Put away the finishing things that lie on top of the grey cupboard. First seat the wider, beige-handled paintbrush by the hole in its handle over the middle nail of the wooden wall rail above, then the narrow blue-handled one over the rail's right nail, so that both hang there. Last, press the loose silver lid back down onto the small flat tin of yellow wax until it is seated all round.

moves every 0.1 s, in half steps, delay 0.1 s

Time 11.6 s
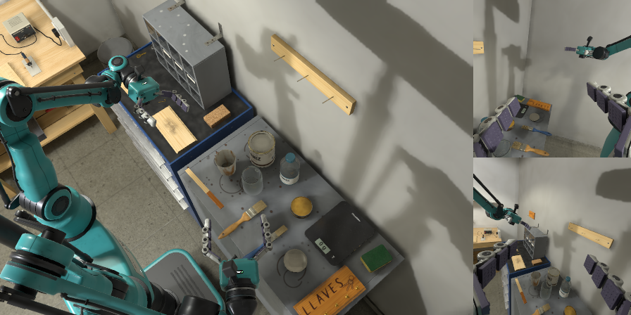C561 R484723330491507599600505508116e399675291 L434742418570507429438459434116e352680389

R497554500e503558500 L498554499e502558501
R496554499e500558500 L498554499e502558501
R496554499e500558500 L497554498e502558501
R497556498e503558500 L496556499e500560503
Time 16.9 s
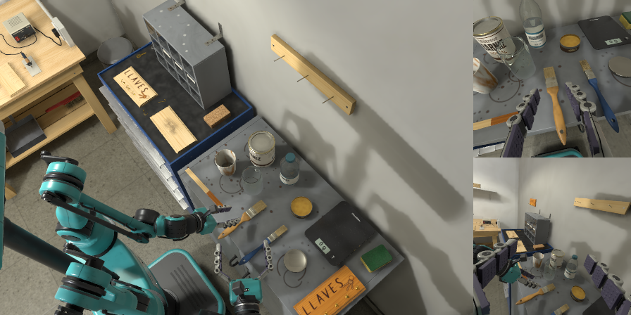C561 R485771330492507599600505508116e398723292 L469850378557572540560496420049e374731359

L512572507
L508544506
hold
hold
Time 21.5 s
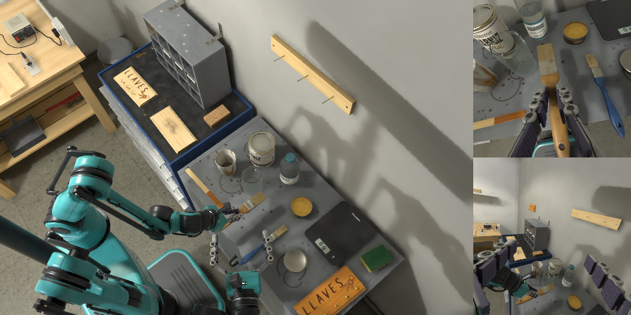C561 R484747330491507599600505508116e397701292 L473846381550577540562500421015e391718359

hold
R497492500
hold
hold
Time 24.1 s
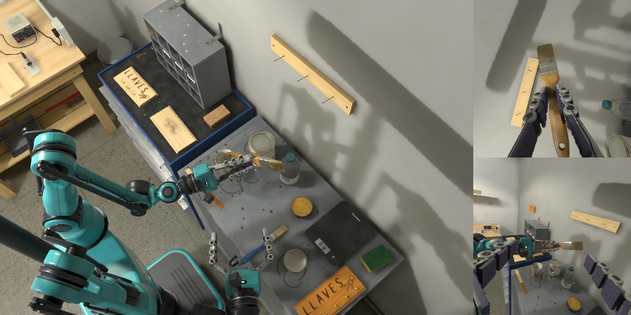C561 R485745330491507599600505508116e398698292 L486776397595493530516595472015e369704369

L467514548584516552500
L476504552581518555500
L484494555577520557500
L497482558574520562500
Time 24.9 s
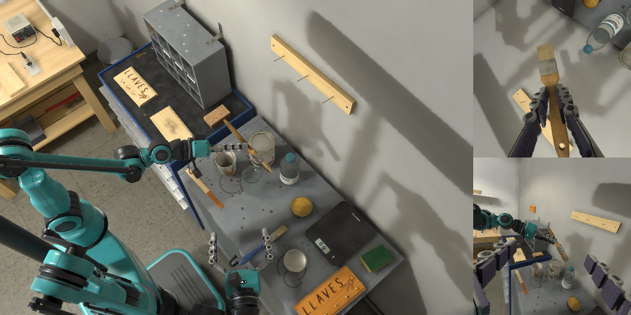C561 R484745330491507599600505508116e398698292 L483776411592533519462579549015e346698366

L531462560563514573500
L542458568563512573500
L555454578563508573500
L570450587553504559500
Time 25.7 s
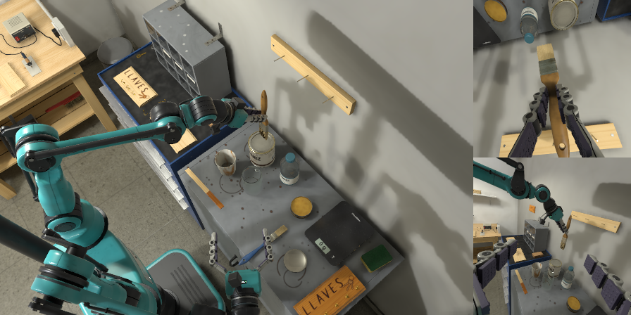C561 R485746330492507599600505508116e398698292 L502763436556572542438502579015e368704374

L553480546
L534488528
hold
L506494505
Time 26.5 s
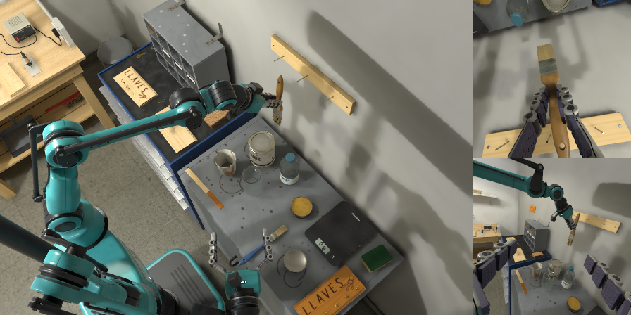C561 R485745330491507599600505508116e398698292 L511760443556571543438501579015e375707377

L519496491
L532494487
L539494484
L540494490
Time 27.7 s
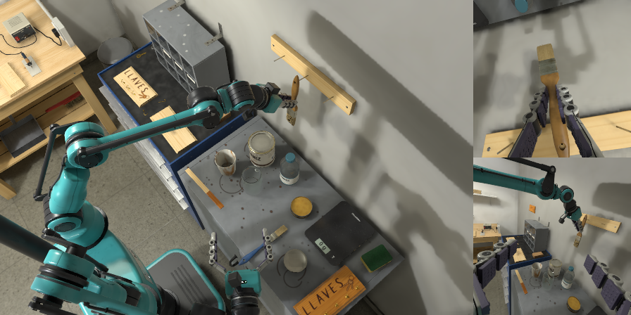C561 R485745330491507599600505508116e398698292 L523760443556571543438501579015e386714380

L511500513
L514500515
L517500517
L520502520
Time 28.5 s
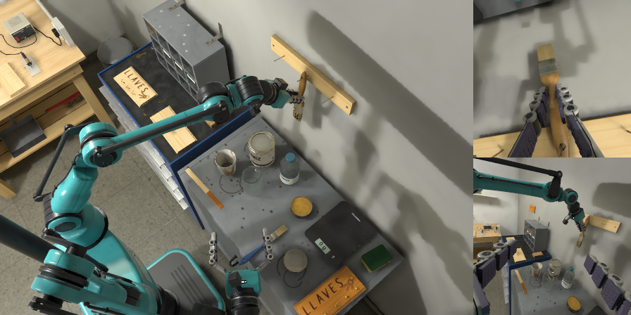C561 R485745330492507599600505508116e398698292 L530762448556571543438501579015e393720383

L508502509
hold
hold
hold
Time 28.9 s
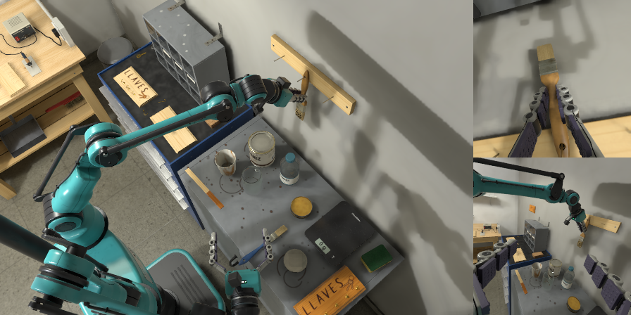C561 R485745330491507599600505508116e398698292 L531763449556571543438501579015e395722384

hold
hold
hold
L496496499
hold
hold
L494496501500500500534
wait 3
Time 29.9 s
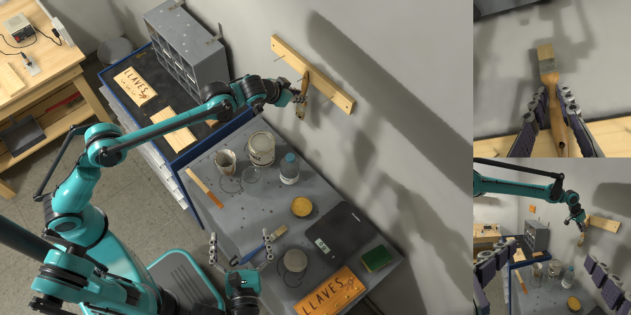C561 R485745330491507599600505508116e398698292 L531763449556571543438501579041e395722384

hold
hold
L496496499
L494494498
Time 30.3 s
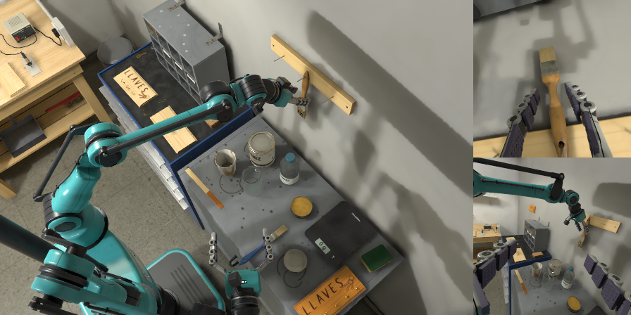C561 R485745330491507599600505508116e398698292 L531763449556571543438501579049e395722384

L489492494
L481488489
L467480478
L450472463
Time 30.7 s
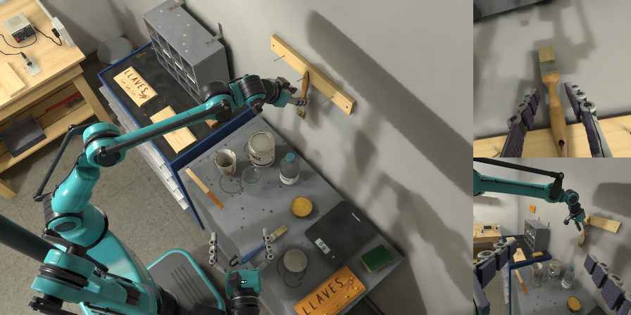C561 R485745330491507599600505508116e398698292 L530762448556571543438501579049e392719383

L434464451
L424458444
L431462452
L452474467
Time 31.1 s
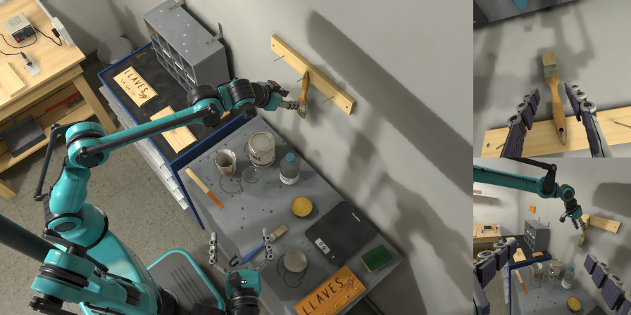C561 R484745330491507599600505508116e398698292 L520757441556571543438501579049e382711378

hold
hold
hold
hold
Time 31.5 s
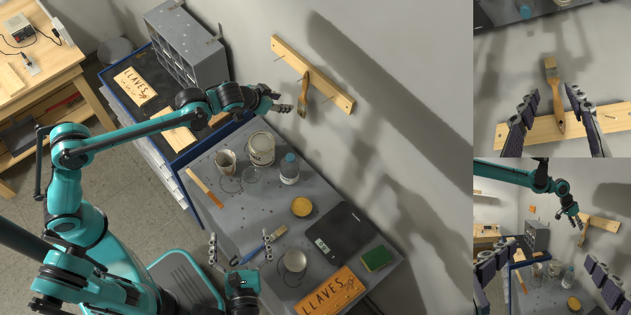C561 R485746330491507599600505508116e398698292 L517755438556571543438501579049e379709376

hold
hold
hold
hold
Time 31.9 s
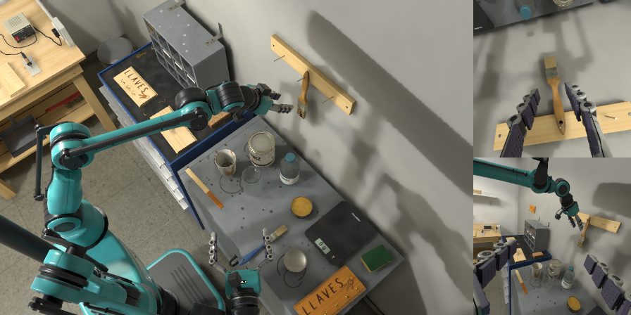C561 R484745330491507599600505508116e398698292 L516755438556571543438501579049e379709376

hold
L485506479502504501500
L470520456505510504500
L453536423512522511500
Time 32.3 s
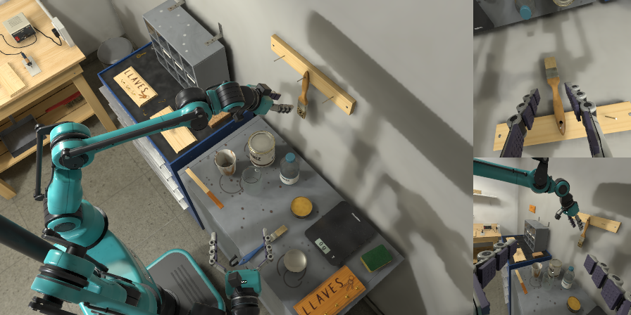C561 R485746330491507599600505508116e398698292 L516755436556571543439500579049e377708375

L439548401520534517500
L433554389530550527500
L431558387538560536500
L433556391545568540500
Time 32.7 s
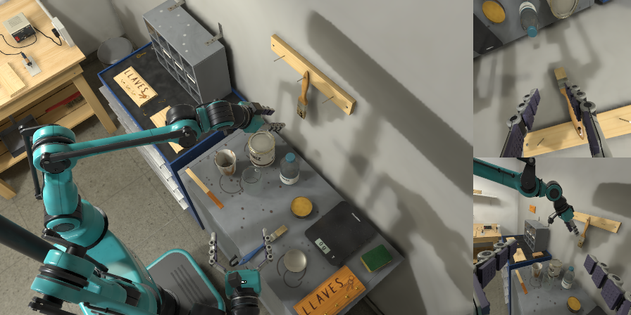C561 R484745330491507599600505508116e398698292 L508763421557572540456485588049e367703370

L438554395548572543500
L440552399550574544500
L442550403550574544500
L444554404549574541500
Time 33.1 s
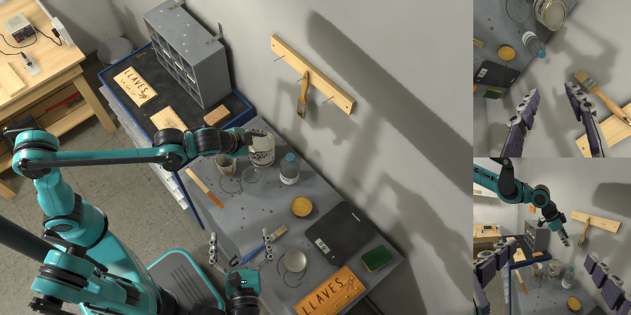C561 R485745330491507599600505508116e398698292 L499772405555574538497456590049e360701366

L447556406548576540500
L452562407548576540500
L456566408548576540500
L462572410549576538500
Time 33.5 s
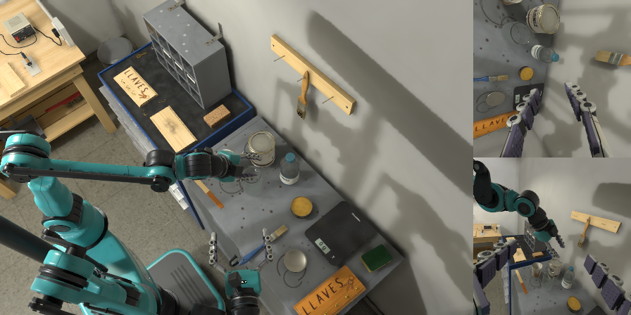C561 R484745330491507599600505508116e398698292 L491781390554576536542439567049e356700363

L467576413549576538500
L472580417549576538500
L476584418549578538500
L481588421547578537500
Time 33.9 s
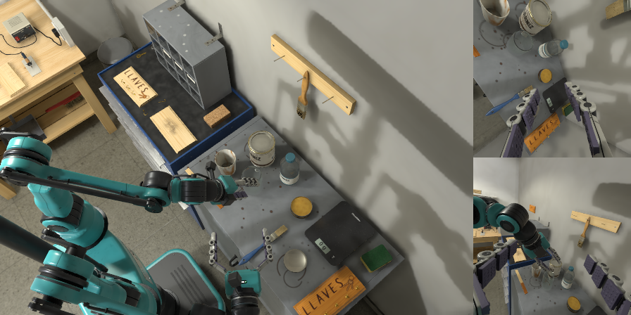C561 R485745330491507599600505508116e398698292 L487794377552578535574438526049e360701361

L487592423547578537500
L491596428549576538500
L495600432550576537500
L496608438550576537500
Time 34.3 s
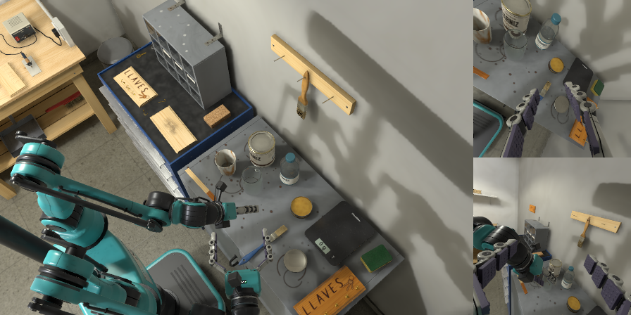C561 R485745330492507599600505508116e398698292 L485809365551579535586455477049e370704357

L500614443550574537500
L505628449547570537500
L509640457544564535500
L514648468534550528500
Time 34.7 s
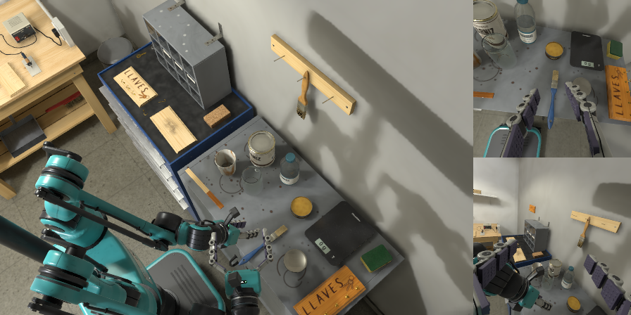C561 R484745330492507599600505508116e398698292 L486828356549579536575483436049e385713350

L516646482523534519500
L516632495512518511500
L515614503
L512590507
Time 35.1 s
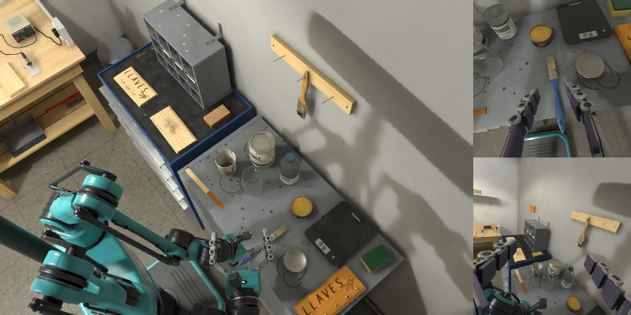C561 R485745330492507599600505508116e398698292 L489850353548579538562499422049e402727345

L510568507
L506542505
hold
hold
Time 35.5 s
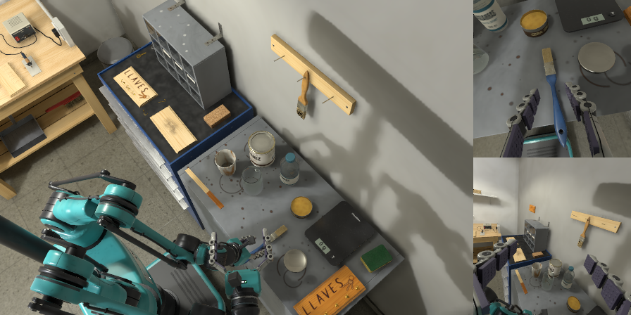C561 R485745330491507599600505508116e398698292 L491861354548580537562500422049e407734344

hold
hold
L502512504
L504526508
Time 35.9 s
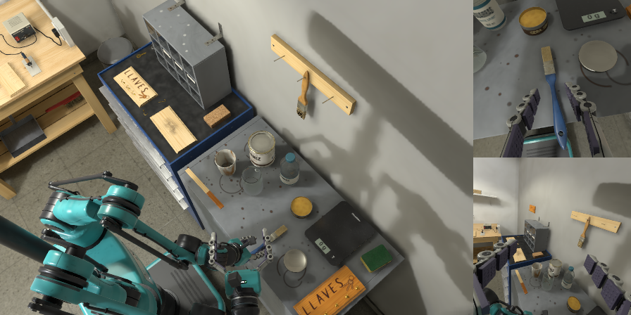C561 R484745330491507599600505508116e398698292 L491862354547580537562500422049e408735344

L507534510
L507534510499500502500
L505524506
L502516504
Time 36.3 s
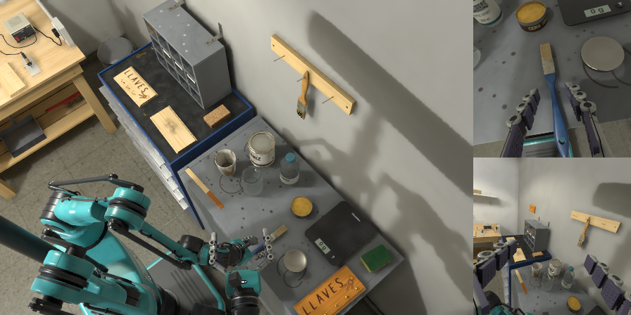C561 R485745330491507599600505508116e398698292 L493868355547580537562500422049e411739345

hold
hold
hold
L497498500500500500460
L497496500500500500460
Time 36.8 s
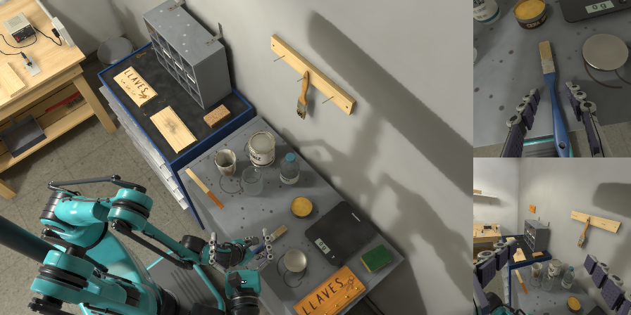C561 R485745330491507599600505508116e398698292 L493869356547580537562500422049e412740345

L497496500500500500460
L497496500501500498462
hold
hold
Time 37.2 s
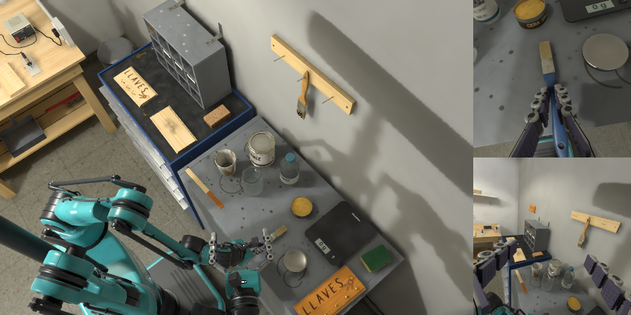C561 R485745330491507599600505508116e398698292 L493869356547580537562500422011e412741345

L497496500500500500500
hold
hold
hold
L499476504
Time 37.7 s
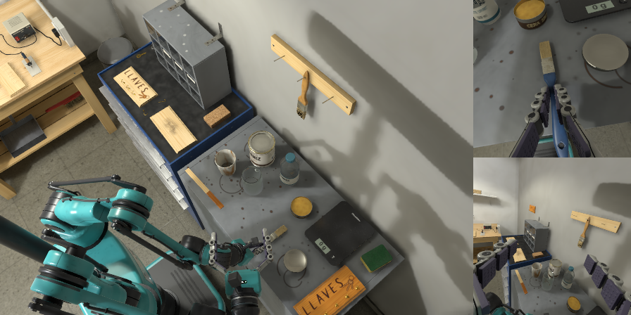C561 R485745330491507599600505508116e398698292 L493869356547580537562500422010e412740345

L500450507
L499412512
L498382516
L499356522496494495500
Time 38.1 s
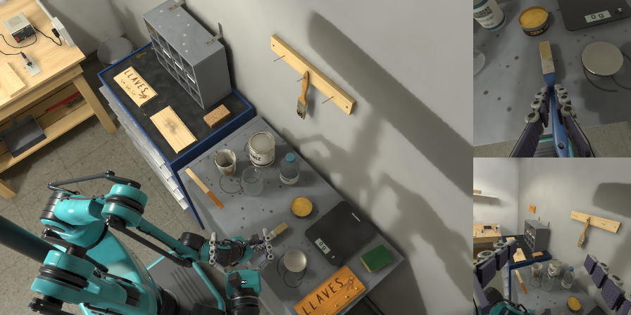C561 R485745330491507599600505508116e398698292 L493859357546580537562500422010e406732347

L499340524491484488500
L501338528478464479500
L500346530468446469500
L502364531460432460500
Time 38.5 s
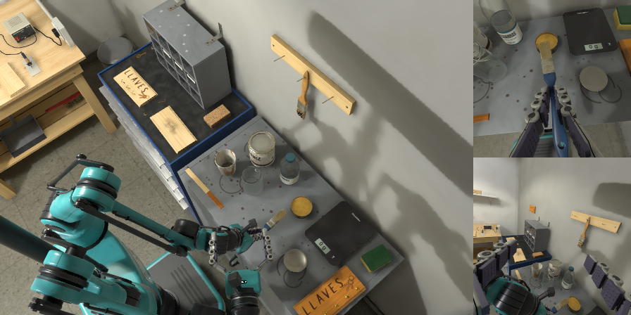C561 R484745330491507599600505508116e398698292 L494835361547580537573488432010e392717352

L503380530453426456500
L502392531452424454500
L503398532450422453500
L501402536449422455500
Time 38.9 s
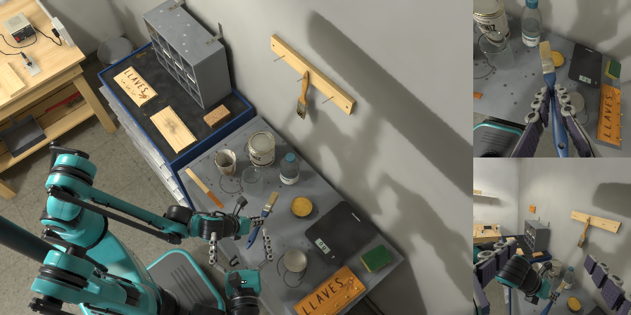C561 R485745330491507599600505508116e398698292 L494818366551578536586458472010e380709356

L503404537449422455500
L502406541449422455500
L504408545447422454500
L504412548446424455500
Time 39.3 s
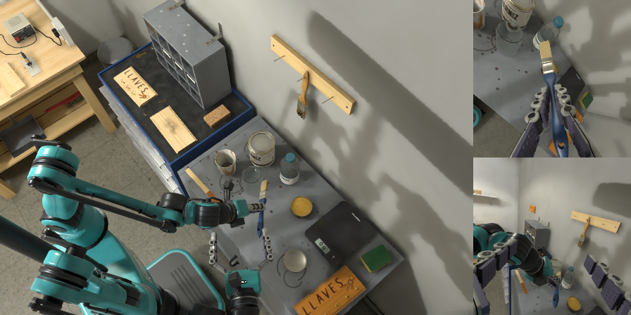C561 R485745330491507599600505508116e398698292 L495803371554576537575437521010e371704359

L504414552446424455500
L504416555448424456500
L504420558448424456500
L508422560449424455500
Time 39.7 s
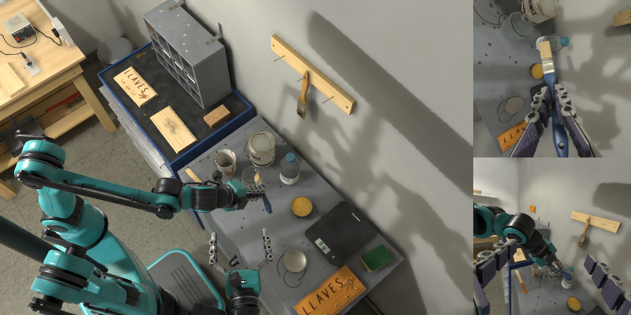C561 R485745330491507599600505508116e398698292 L496791380556574538541436565010e365702361

L513426564447424454500
L519428566447426454500
L523432567447426454500
L530434567446426452500
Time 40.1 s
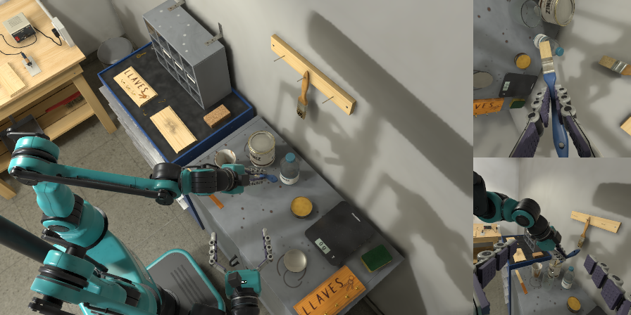C561 R485745330491507599600505508116e398698292 L499780390558571540496454588010e362701363

L538436570446426452500
L551436580447428454500
L566434589452432454500
L580436597463446466500
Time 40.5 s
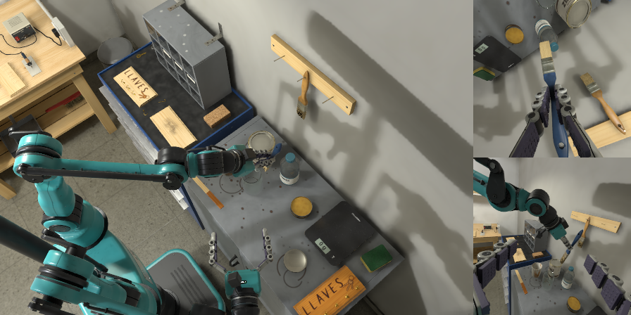C561 R484745330492507599600505508116e398698292 L507770402559569543453486587010e366702365

L590440596478464476500
L591450589489480487500
L582460578
L565470560
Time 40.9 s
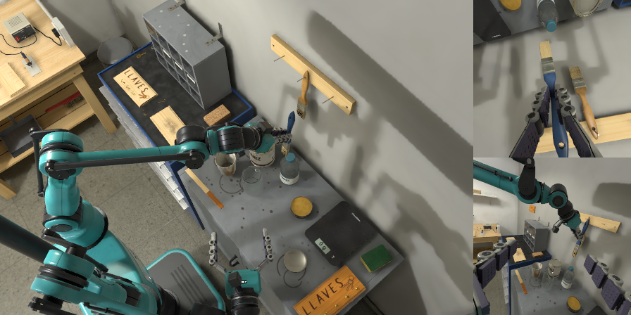C561 R485746330492507599600505508116e398698292 L521763416558568545438500579010e379708369

L548476546
L530484527
hold
hold
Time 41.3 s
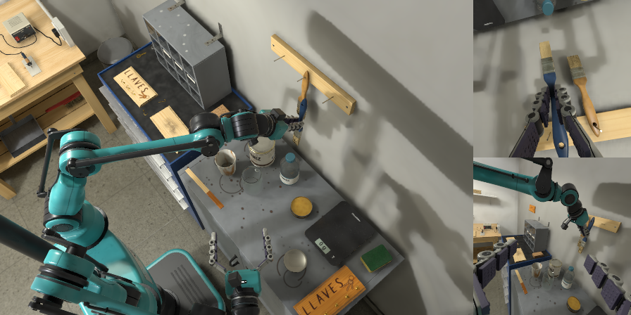C561 R485745330492507599600505508116e398698292 L528760422558567546438500579010e385712372

hold
hold
L508496496
L519496491
L532494487
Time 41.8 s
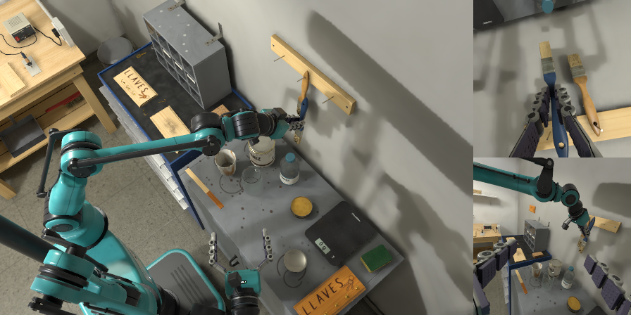C561 R484745330491507599600505508116e398698292 L528760421558567546438500579010e386713372

L538494486
L540494490
L535496496
L529498501
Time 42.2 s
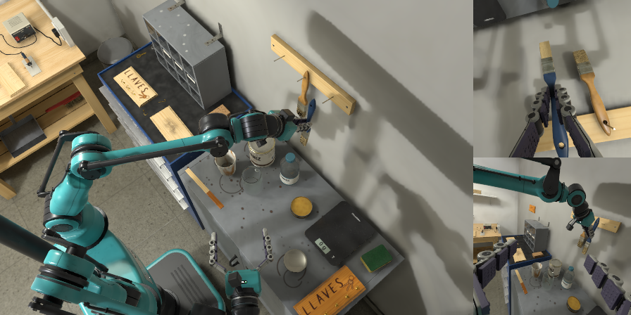C561 R485745330492507599600505508116e398698292 L535760420558567546438500579010e392717372

L522498507
L516498509
L512498511
L510498510
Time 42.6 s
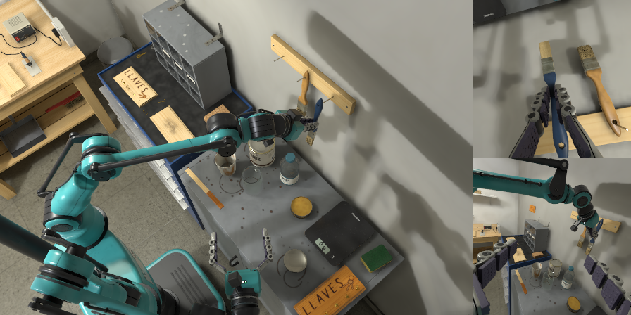C561 R485745330491507599600505508116e398698292 L539760421558567546438500579010e396720373

L509500512
L509500512
L511500513
L515500513
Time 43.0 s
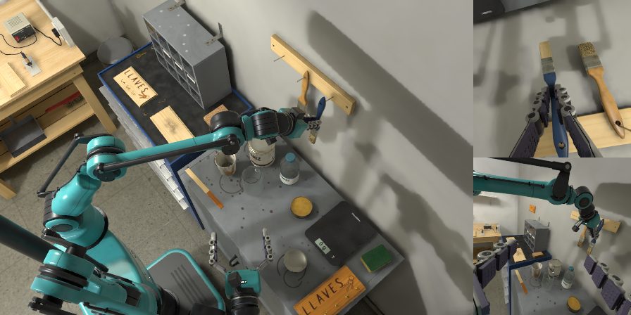C561 R485745330491507599600505508116e398698292 L541761422558567546438500579010e398722374

L518500516
L521502518
L522502521
L520502520
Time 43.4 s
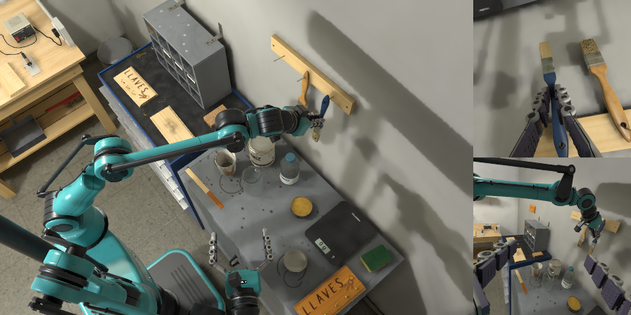C561 R485745330492507599600505508116e398698292 L544761425558567546438500579010e403727375

L517502517
L512502514
L507502510
hold
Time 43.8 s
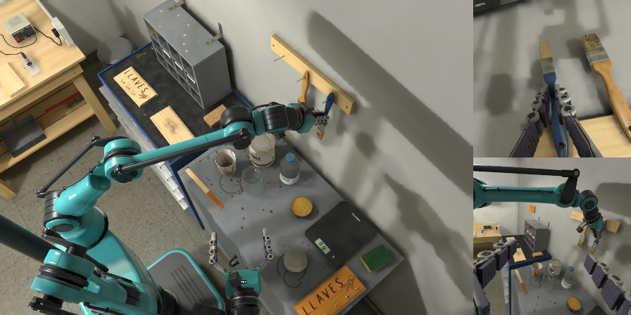C561 R485745330491507599600505508116e398698292 L547762427558567546438500579010e406731377

hold
L497496500
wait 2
L496496499500500500540
hold
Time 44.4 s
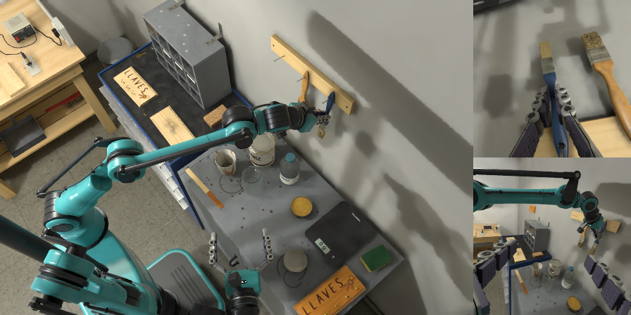C561 R485745330491507599600505508116e398698292 L548762428558567546438500579010e406732377

hold
hold
hold
hold
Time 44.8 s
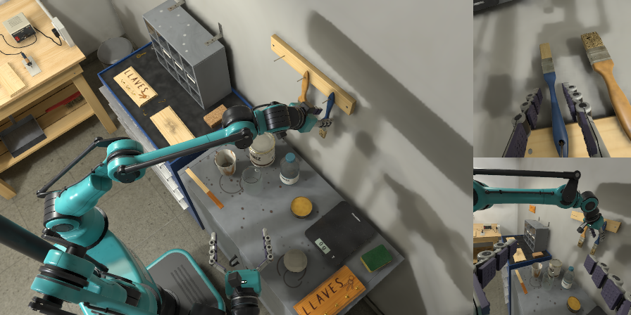C561 R485745330491507599600505508116e398698292 L548762428558567546438500579050e406732377

hold
L494496498
L489492494
L479488487
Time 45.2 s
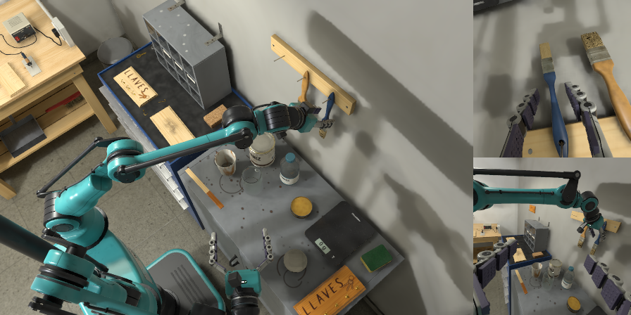C561 R485745330491507599600505508116e398698292 L548762428558567546438500579050e406732377

L465480477
L449474465
L433466453
L423460446
